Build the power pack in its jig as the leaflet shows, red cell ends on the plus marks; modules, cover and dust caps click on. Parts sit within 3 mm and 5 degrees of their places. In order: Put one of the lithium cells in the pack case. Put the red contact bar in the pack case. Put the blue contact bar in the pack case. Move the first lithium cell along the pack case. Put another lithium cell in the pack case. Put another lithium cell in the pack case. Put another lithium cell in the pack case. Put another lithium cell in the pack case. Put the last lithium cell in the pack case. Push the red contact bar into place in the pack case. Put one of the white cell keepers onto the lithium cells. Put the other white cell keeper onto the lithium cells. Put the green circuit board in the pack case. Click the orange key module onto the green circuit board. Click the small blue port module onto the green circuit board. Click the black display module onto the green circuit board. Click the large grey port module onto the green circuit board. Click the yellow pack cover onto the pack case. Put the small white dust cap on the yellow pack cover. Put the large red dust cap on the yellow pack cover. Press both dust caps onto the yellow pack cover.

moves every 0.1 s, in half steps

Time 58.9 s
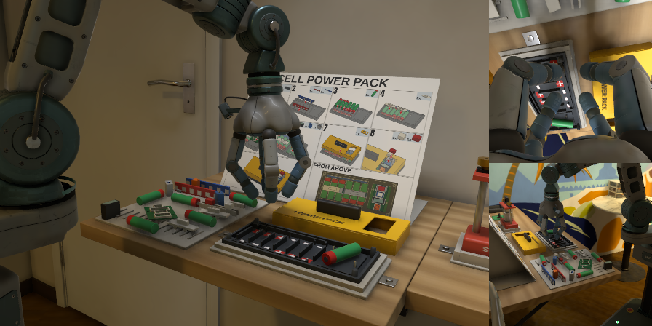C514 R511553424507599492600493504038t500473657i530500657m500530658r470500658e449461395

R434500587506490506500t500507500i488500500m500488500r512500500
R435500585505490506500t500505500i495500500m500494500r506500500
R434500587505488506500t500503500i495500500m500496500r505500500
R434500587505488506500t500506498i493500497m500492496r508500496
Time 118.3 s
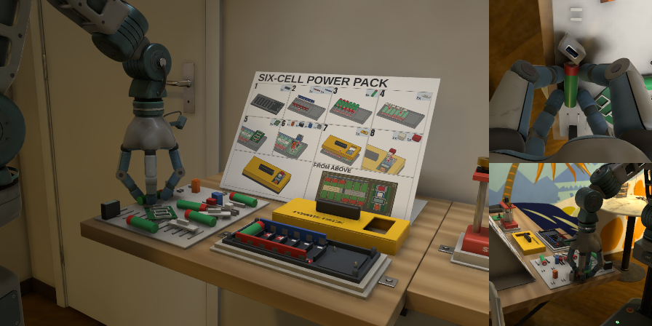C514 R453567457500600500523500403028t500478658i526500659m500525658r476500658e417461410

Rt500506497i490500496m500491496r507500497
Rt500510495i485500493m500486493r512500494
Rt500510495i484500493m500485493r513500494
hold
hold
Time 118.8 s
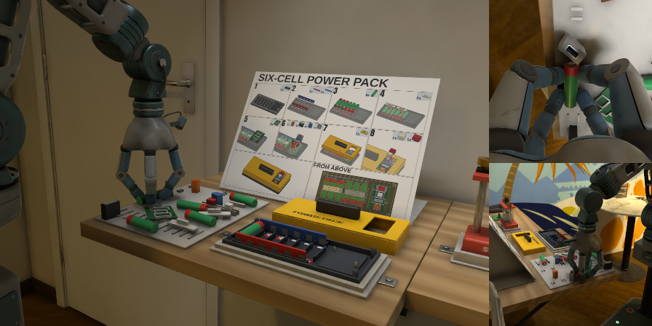C514 R453567457500600500523500403024t500479657i524500658m500523657r478500657e417461410

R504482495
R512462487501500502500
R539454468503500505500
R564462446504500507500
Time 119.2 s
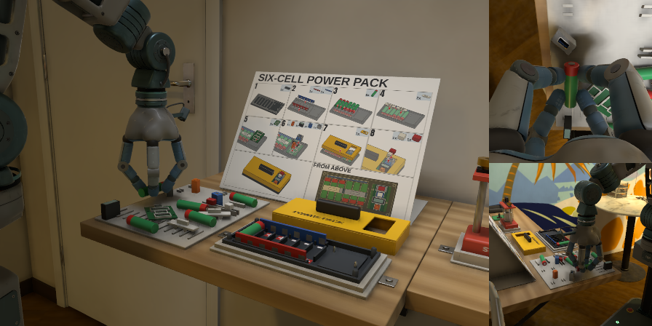C514 R456561454498600501523501403024t500479657i524500658m500523657r478500657e416459406

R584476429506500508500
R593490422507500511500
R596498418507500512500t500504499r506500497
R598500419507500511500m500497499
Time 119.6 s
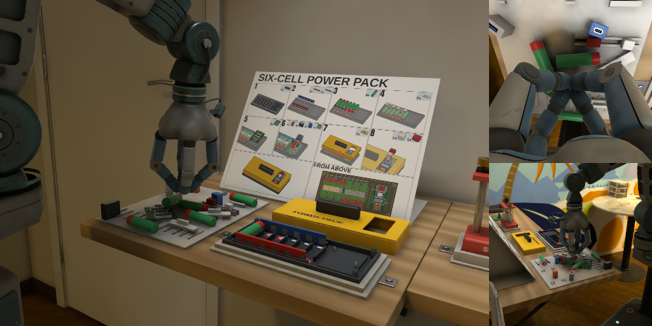C514 R472558440492600505522507403005t500487653i512500653m500512652r488500653e427459400

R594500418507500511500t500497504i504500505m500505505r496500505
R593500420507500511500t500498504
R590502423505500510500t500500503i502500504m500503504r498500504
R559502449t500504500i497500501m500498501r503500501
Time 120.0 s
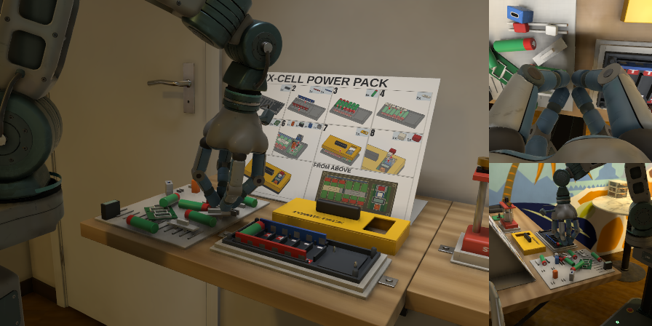C514 R495557421483598510522514403011t500486658i515500657m500516657r484500657e445461394

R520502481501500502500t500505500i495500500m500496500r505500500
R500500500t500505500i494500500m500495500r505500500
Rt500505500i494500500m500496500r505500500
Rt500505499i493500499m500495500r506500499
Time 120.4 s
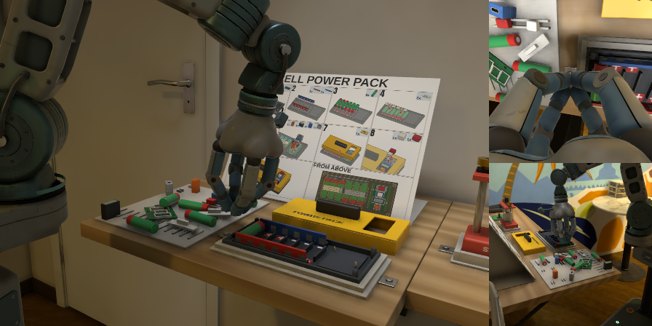C514 R497558419482598511522515404004t500490658i512500659m500513658r487500658e448462392

R489494509498496499500m500494500r507500499
R474482523496492499500m500493499
R451480544492486498500t500502499i497500498m500497499r503500498
R430486565490480499500t500492499i506500498m500507499r494500498
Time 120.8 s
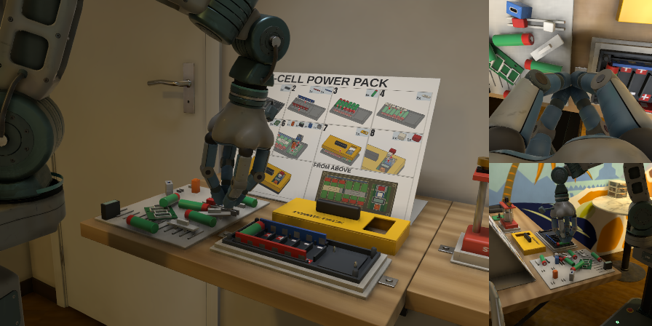C514 R494555422483598509526513404002t500490659i512500660m500511660r488500660e443461395

R415494581488474498500t500483499i515500498m500516498r485500498
R409498585487472496500t500483498i517500498m500518498r483500498
R414502578487474496500t500488499m500513499
R423504569489478497500
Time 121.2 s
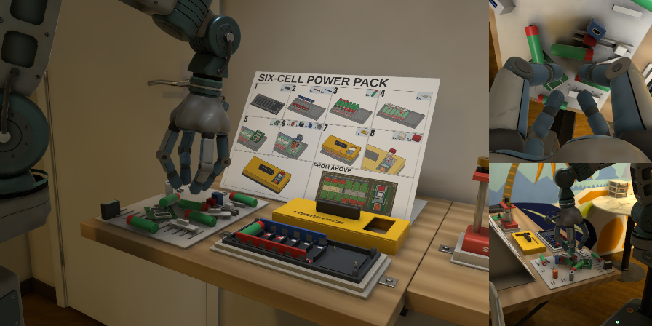C514 R474554440485599495545502411036t500472657i527500658m500528658r473500658e432460403

R441510555490482497500
R457516539495486496500
R474514523496492499500
hold
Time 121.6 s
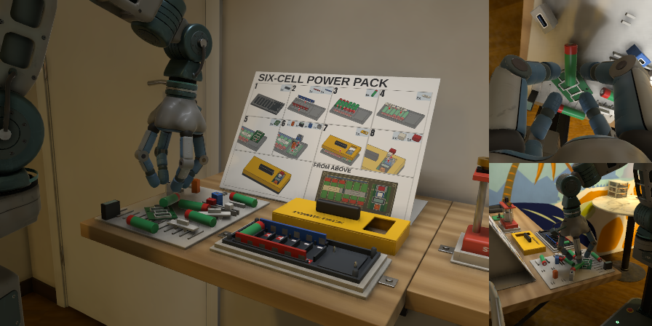C514 R464557449487599488554497416041t500470657i530500657m500530658r470500657e428461409

hold
hold
R500522500502502499500
R500544500
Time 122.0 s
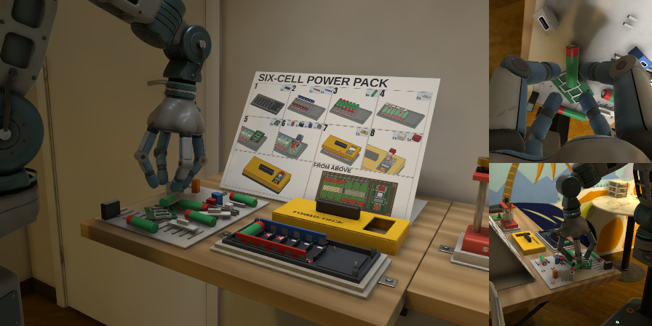C514 R464559449488599489554497416041t500470657i530500657m500530658r470500657e428462410

R498546499500502500500
R500534500
R500520500
hold
